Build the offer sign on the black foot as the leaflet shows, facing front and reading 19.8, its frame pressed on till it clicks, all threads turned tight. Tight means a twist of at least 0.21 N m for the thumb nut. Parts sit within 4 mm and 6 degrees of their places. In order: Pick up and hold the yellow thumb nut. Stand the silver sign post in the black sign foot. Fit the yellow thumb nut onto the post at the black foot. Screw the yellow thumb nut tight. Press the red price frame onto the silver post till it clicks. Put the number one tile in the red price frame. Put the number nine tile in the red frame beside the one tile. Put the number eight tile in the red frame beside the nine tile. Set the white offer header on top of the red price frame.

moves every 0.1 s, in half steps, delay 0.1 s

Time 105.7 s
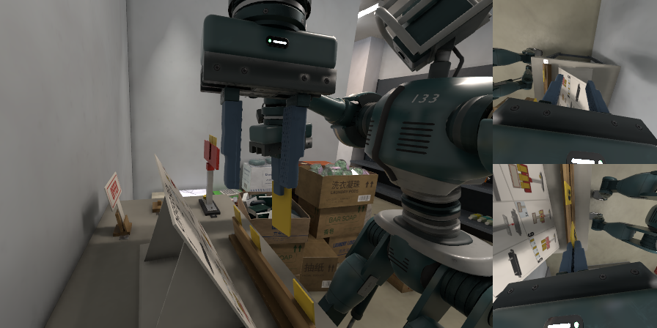C512 R517533356509599505582490556002e521475425 L504515301502599490403500476044e573460281

R518436574494476508500
R517444570496478507500
R516452562495482505500
R512466547497488503500
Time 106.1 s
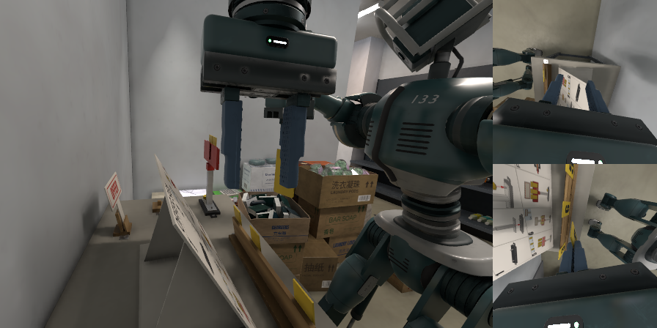C512 R521520372502600501572498570002e522466444 L504515301502599490403500476044e573460281

R507478529498492500500
R503490514500496500500
hold
hold
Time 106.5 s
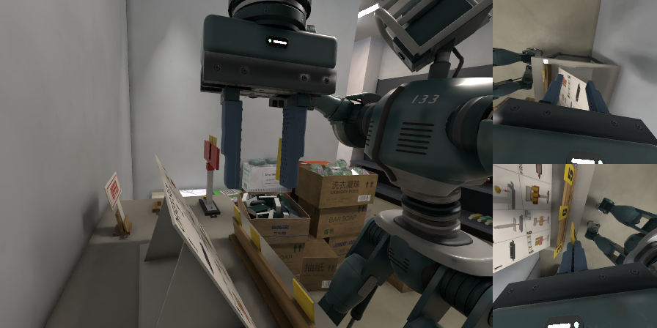C512 R523515378501600500568500573002e523464452 L504515301502599490403500476044e573460281

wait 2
B501498498
B503495494
B507490488
B510485482
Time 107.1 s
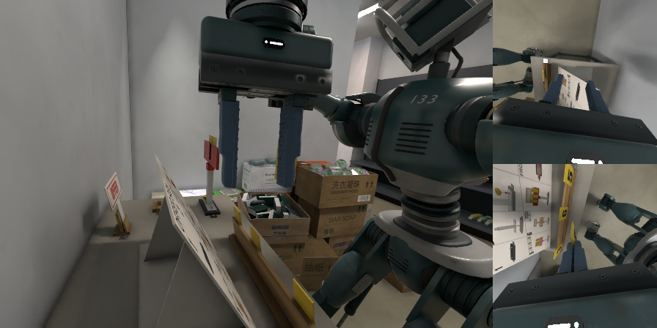C512 R522515379500600500569500573002e523464454 L502515302502599490403500477044e571460282

B513480476
B516475470
B518471466
B519468462
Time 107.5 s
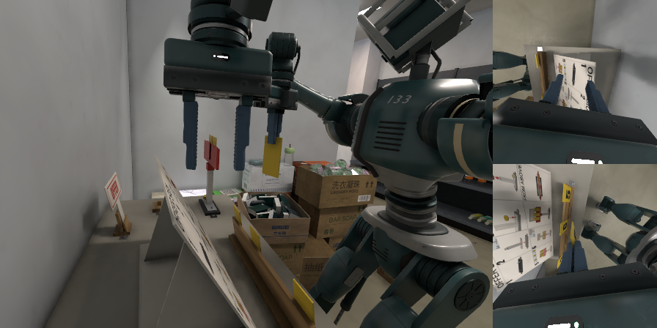C512 R516515390500600500573500568002e520464468 L491515315502599490401500483044e556460293

B520466460
B522465458
B522464457
B522463456
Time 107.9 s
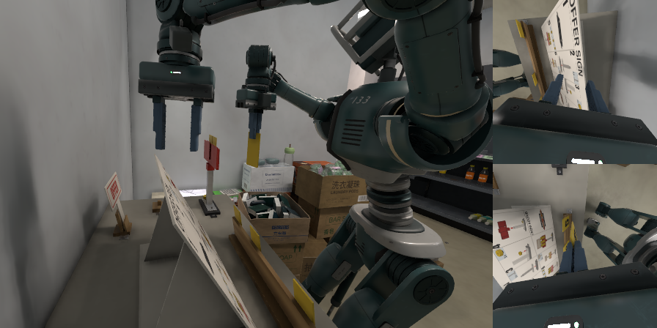C512 R504515419501600500582500558002e518464492 L469515348500599489400500496044e533460314

B522464457
B521466460
B519469463
B517472466
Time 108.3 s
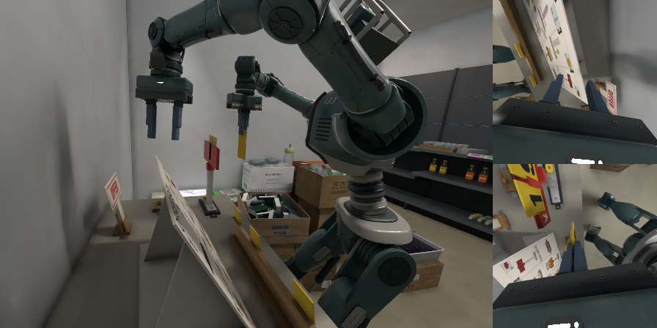C512 R495516448501600500589500547002e520464518 L452515382499599489400500510044e511460340

B515476470
B513480476
B510485482
B506490487
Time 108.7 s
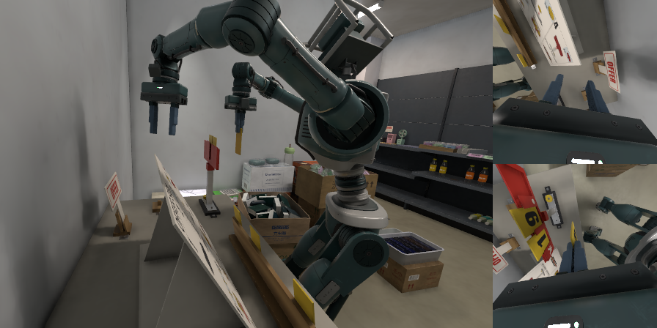C512 R493516467501600500592500539002e523464537 L443515405498599489402500518044e497460360

B503495493
hold
hold
hold
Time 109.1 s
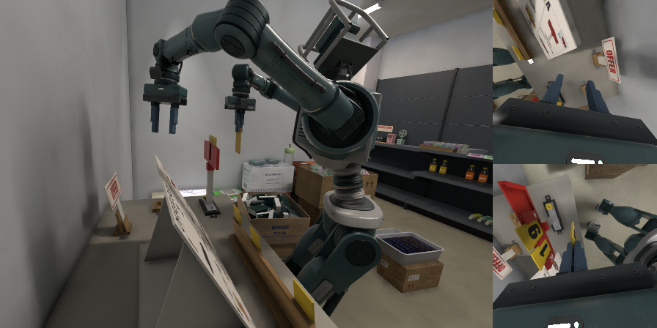C512 R492515474501600500593500536002e525464541 L441515414498599489402500522044e494460366

hold
R499498504
R499494519
R493486537
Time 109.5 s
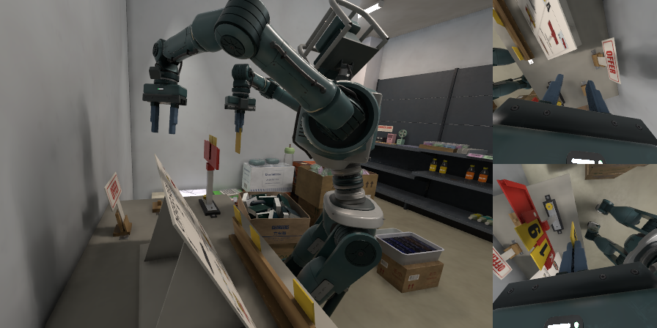C512 R492515474501600500593500536002e525464541 L441515414498599490402500521044e494460365

R482476558
R468466572
R453462569
R438460559502498500500
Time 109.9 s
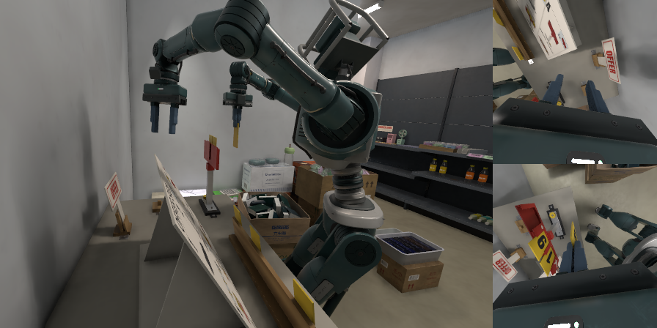C512 R488510486501600499593500536002e529465548 L441515414498599490402500521044e494460365

R422462536
R414466511
R416478492500500502500
R425492480
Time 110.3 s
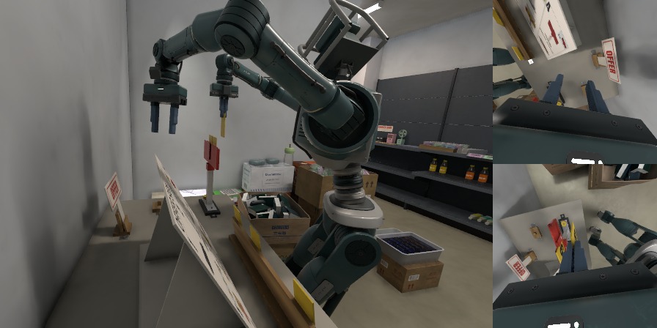C512 R474503495502600500593499536002e526465543 L441515414498599489402500521044e494460365

R447506478500498502500
R471514484
R488510493
hold
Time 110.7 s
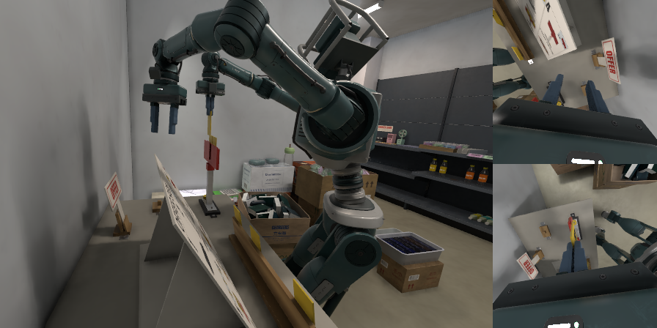C512 R460502492501600500593499537002e519466532 L441515414498599490402500521044e494460365

R500502498
hold
hold
hold
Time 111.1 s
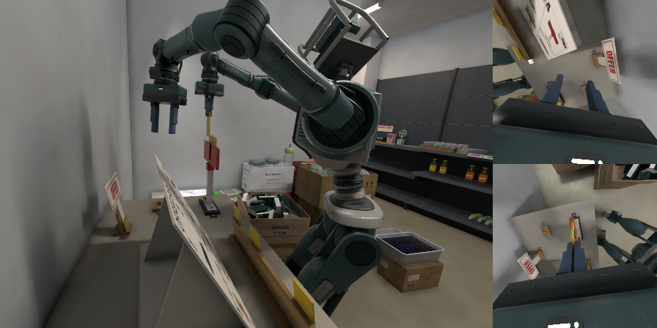C512 R460502491501600500593499537002e519466532 L441515414498599490402500521044e494460365

hold
R501500498
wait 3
R501508489500502500500
R501518481e499500496
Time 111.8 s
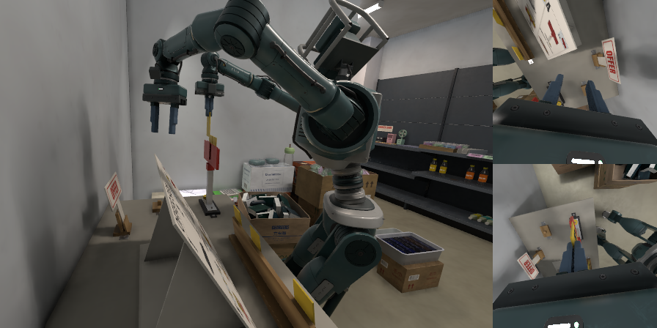C512 R460503491501600500593500537002e519466532 L441515414498599490402500521044e494460365

R500526485
R496526493498500500500
R496528499
R496524499
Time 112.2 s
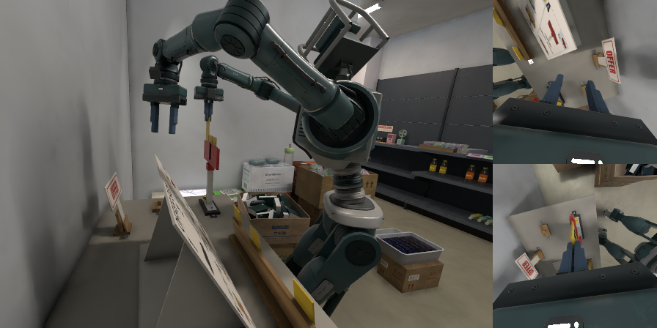C512 R460508488501600499593500536002e518467532 L441515414498599490402500521044e494460365

R498514499
hold
hold
hold
R500518500
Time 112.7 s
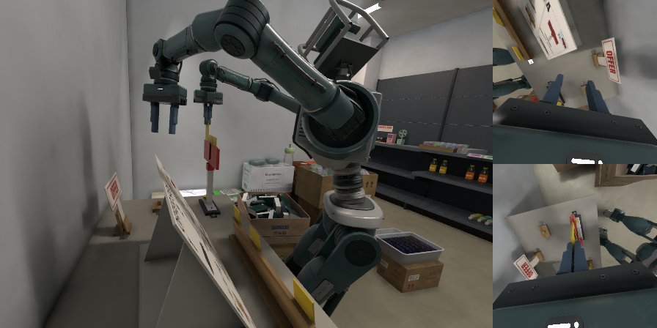C512 R459511488501600499593500536002e518469532 L441515414498599490402500521044e494460365

R502538500
R502552500
R502552500
R500542500
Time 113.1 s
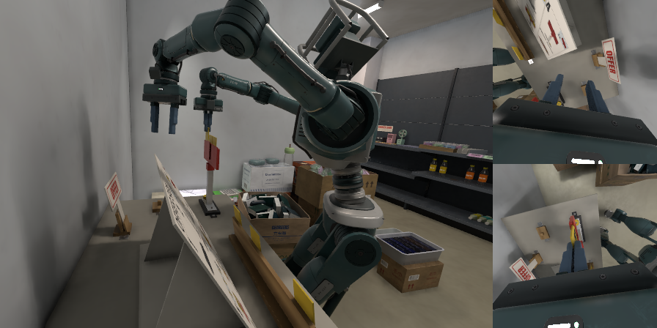C512 R459520488500600499593500536002e517472534 L441515414498599490402500521044e494460365

R500528500
R500516500
R500504500500500500518
hold
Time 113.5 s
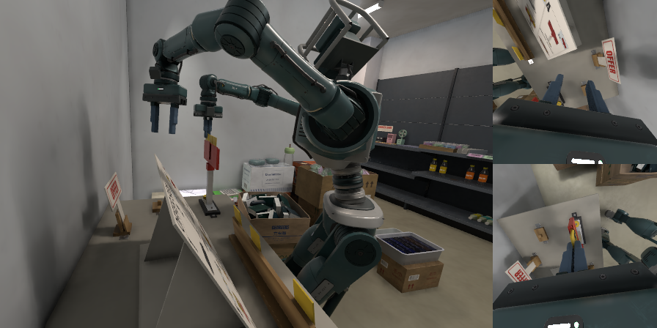C512 R459525488500600499593500536002e517475535 L441515414498599490402500521044e494460365

hold
hold
hold
hold
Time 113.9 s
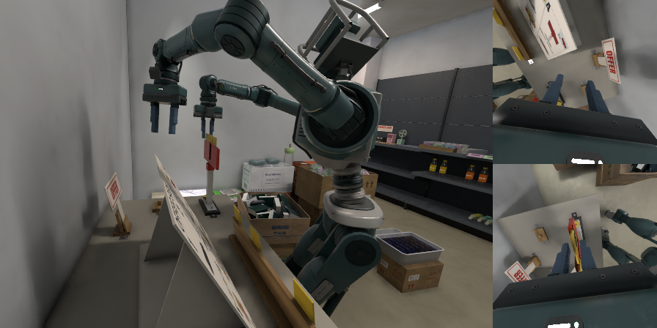C512 R459525488501600500593500536020e517475535 L441515414498599490402500521044e494460365

R500500500
R500496500 L498502500500498500494
R500480500 L485510500500494502500
R502462500 L471520501503488505500
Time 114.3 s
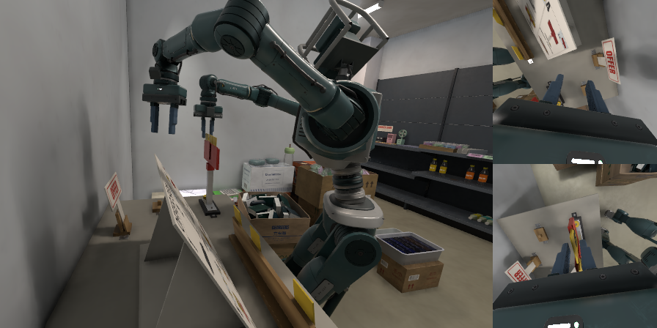C512 R459524488501600499593500536020e517475535 L440516414498599490402500520039e494460365

R507462502 L457532500507480511500
R516472506 L447538501505474513500
R539484517 L443542502506470515500
R565496527 L443542502506470517500
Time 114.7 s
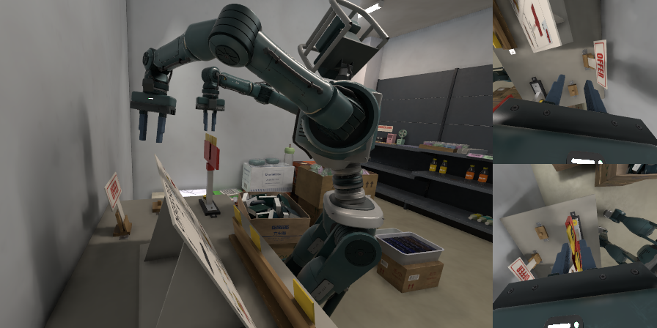C512 R461517488500600499593500536020e518472536 L432522414493599492400493506038e491464368

R584510532e547494571 L445542501504470517500
R596518536e556496575 L444542500502470518500e482532517
R600524539 L444544500502470516500
R600528539 L449544500502472516500
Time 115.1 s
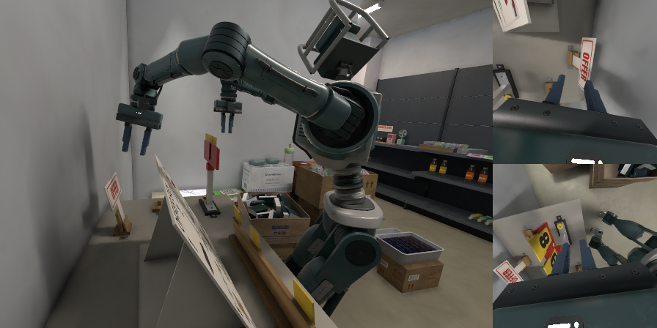C512 R479519495500600499593500536020e528470551 L419531414482598493403481482038e487470372

R600530539 L463536501501480512500
R600530537 L479526499502488508500
R596530536 L489514499501494504500
R586530532e565516544
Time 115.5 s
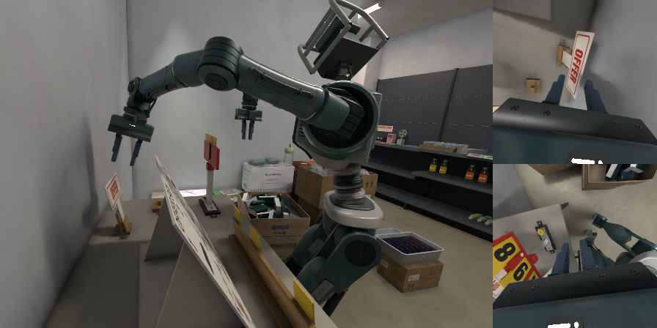C512 R504526504500600499593501537020e543474566 L410540414475596491410473466038e484475376

R564524525
R541514516
R520508507
hold
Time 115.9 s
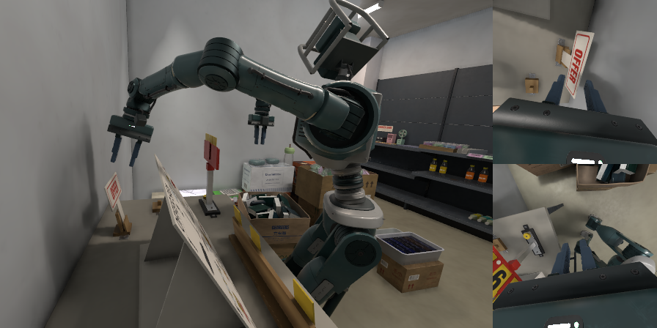C512 R516530509500600499593500536020e554477573 L410540414475596491410473466038e484475376

hold
R500500500
L498502499
L486514493
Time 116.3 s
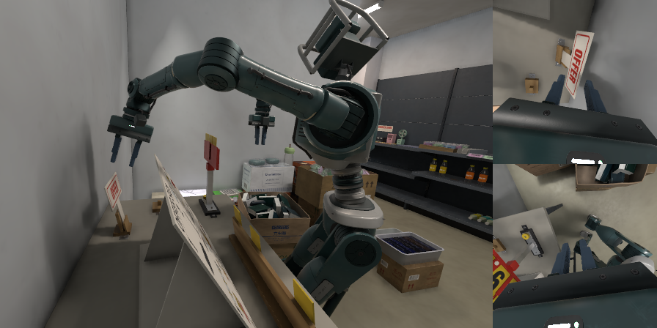C512 R516531509500600499593500536020e555478573 L410540414474596491410473466038e484475376

L474528488
L469542485
R500500500 L472548486
L481550490
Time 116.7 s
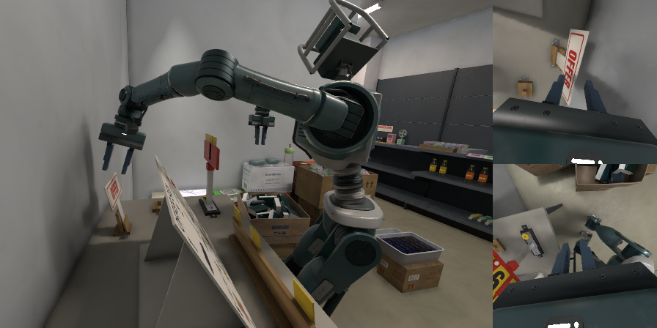C512 R516531509501600499593500536020e555478573 L404547412475596491410473466038e482480379

L493548498
L498544500
L500538500
L500522498
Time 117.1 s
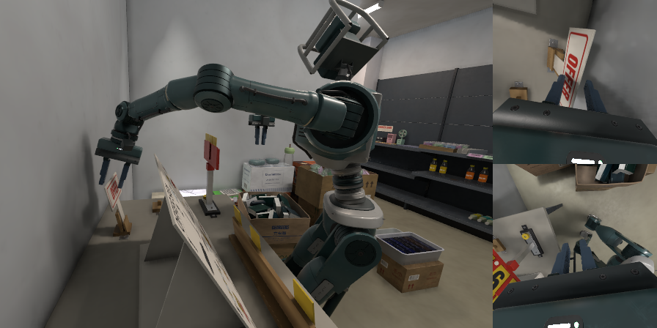C512 R516531509501600499593500537020e555478573 L403557411475596491410473466038e481486381

hold
L500500500
hold
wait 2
L500500500500500500462
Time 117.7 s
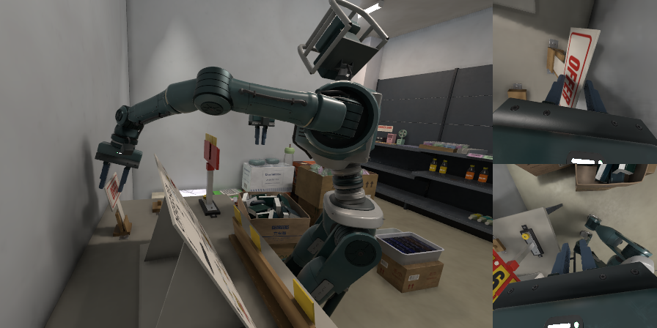C512 R516531509501600499593500536020e555478573 L402559411474596491410473466038e480488381

hold
hold
hold
hold
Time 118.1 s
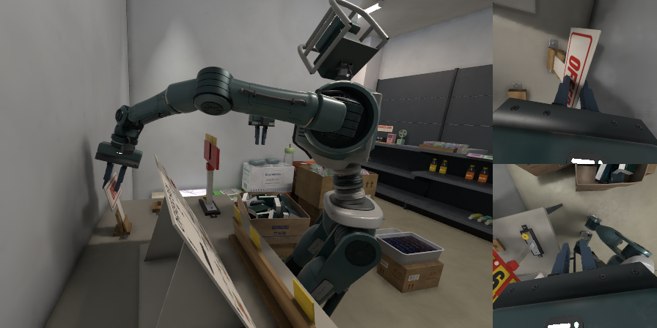C512 R516530509501600499593500536020e555478573 L403559411475596491410473466018e480488381

hold
L490494494
L486478495
L482462492
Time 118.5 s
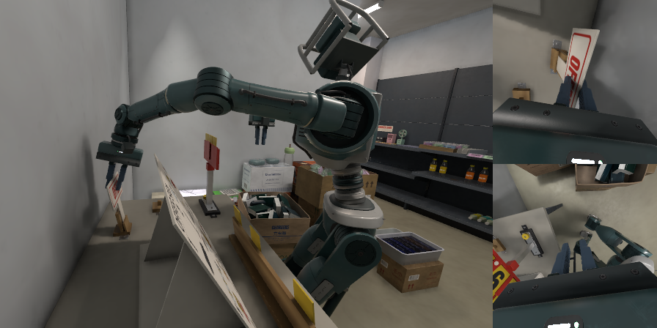C512 R516531509501600499593500536020e555478573 L404558411478597492409476466015e480488381

L482456492
L488462495
L498472500
L514484505
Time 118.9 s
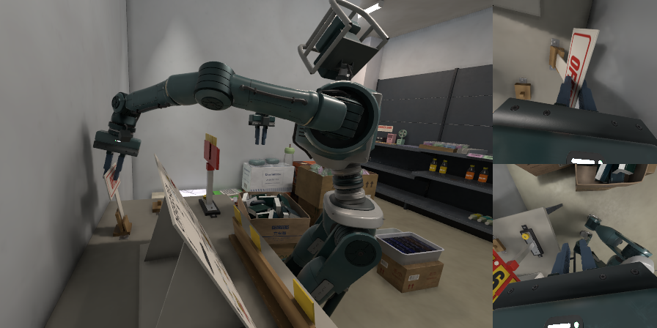C512 R516530509501600499593500536020e555478573 L403550411478597492409476466014e481485382

L532492511
L543498514
L545500516
L541496515e511486470
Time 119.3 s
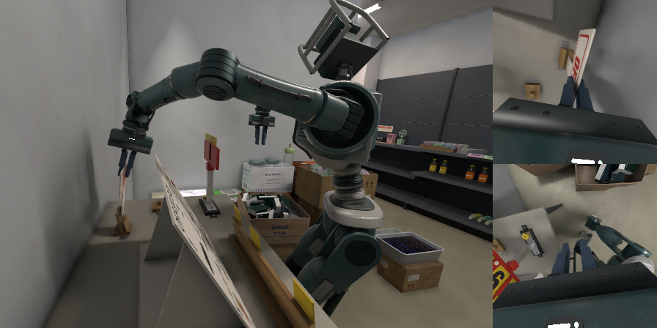C512 R517530509501600499593500537020e555478573 L412549415477597492409476466005e483480376

L532486513
L528472512
L526452512
L525434518500500500500
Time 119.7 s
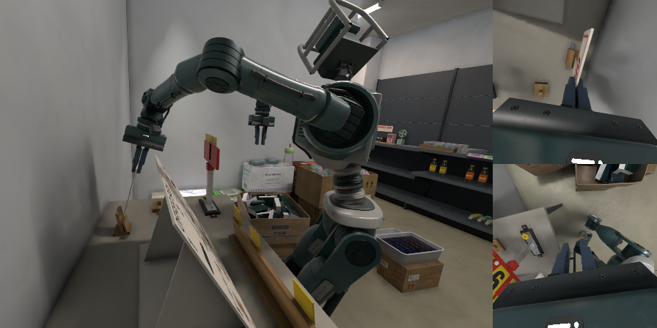C512 R516531509501600499593500537020e555478573 L419545417475596491410473466002e485477371

L524424531501500496500
L522420548502500493500
L519420561504500493500
L521422569504500491500
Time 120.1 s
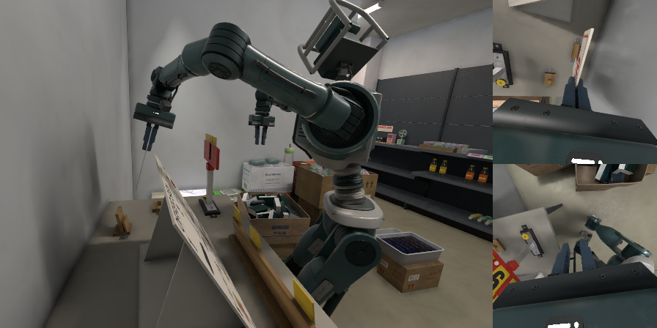C512 R516531509501600499593500536020e555478573 L425528426478597492409476466002e487469373

L524424572504500491500
L527426574502500491500
L531428573502500491500
L538430571504498491500e514464563
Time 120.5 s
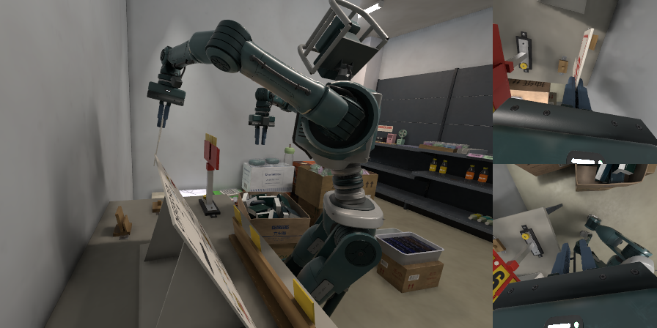C512 R516531509501600499593500536020e555478573 L430513440484598494408483465002e487463386

L544432569504498491500e519464559
L551432565504500493500e519470553
L559434562504500493500
L565438554504500491500
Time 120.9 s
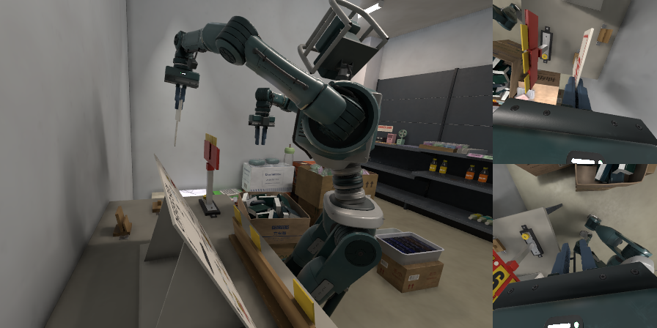C512 R516531509501600499593500537020e555478573 L440498455491599496407490465002e491456399

L572442550504500491500
L576450541502500493500
L575462529502500493500
L560480518502500493500
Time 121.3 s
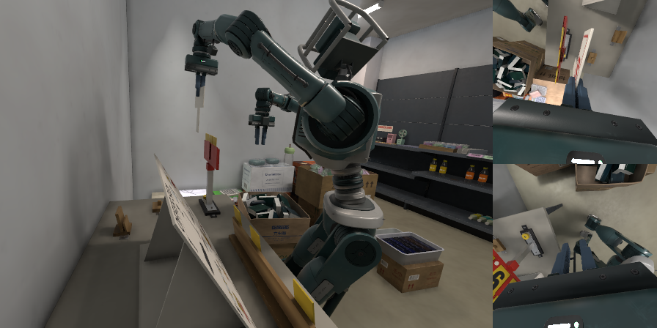C512 R516531509501600499593500537020e555478573 L458484467497600499407497464002e496451405

L539498509
L519506503501500498500
L506504500
hold
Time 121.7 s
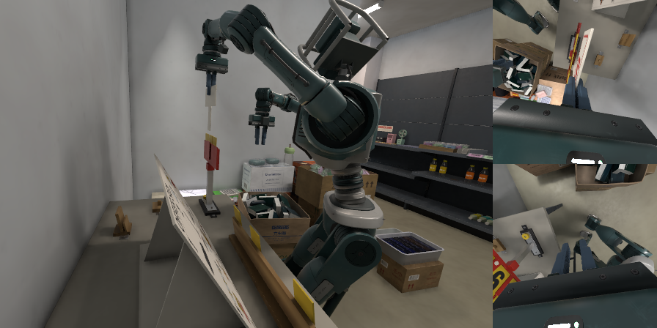C512 R516531509501600499593500537020e555478573 L466483468500600500407500464002e497448403

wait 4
L498500500
hold
hold
hold
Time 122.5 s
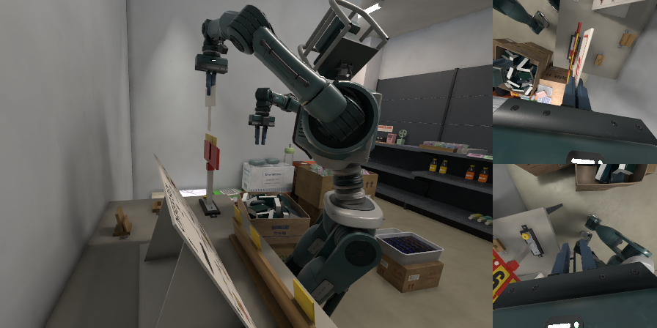C512 R516531509501600499593500536020e555478573 L465483468500600500407500464002e497448403

L502516500
L504532499
L503538497
L501536498500502498500
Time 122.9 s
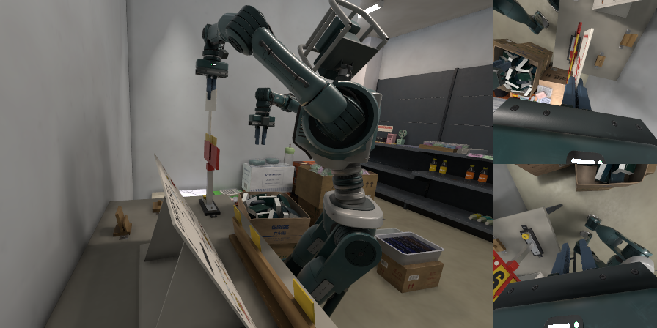C512 R516531509501600499593500536020e555478573 L466488468500600500407500464002e496449402

L500532498
L496528499e497502495
L495524497e499500494
L495520497500500502500e497504495
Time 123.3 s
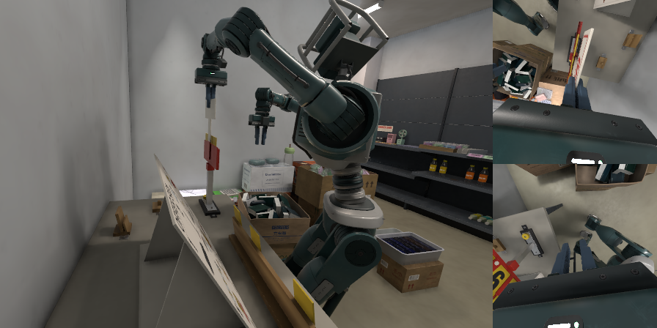C512 R516530509501600499593500536020e555478573 L465495468501600500406501465002e494451400

L496514499
hold
hold
L500516500
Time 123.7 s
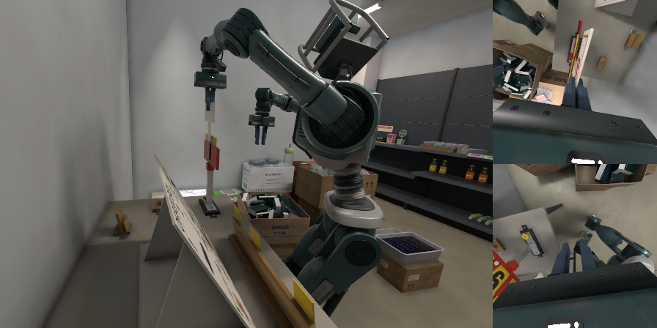C512 R516531509501600499593500536020e555478573 L465497468501600500406502465002e494452399

L502532501
L502542501
L502544500
L502536500
